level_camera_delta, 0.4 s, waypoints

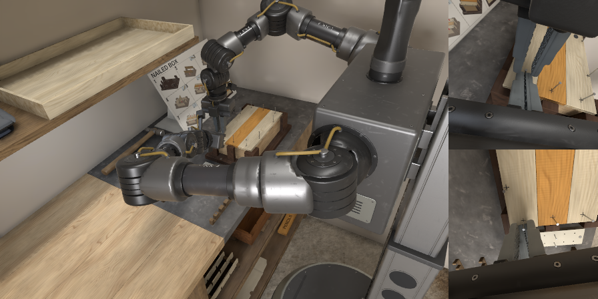R -70 661 962, 0 100 1, 91 0 -42, 14. L -76 684 949, 36 49 80, 91 0 -42, 1. Base. Camera 1589, -5 62 78, 100 9 0

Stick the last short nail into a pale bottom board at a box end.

R508497495499500499500 L500503500500500500499 B500500500
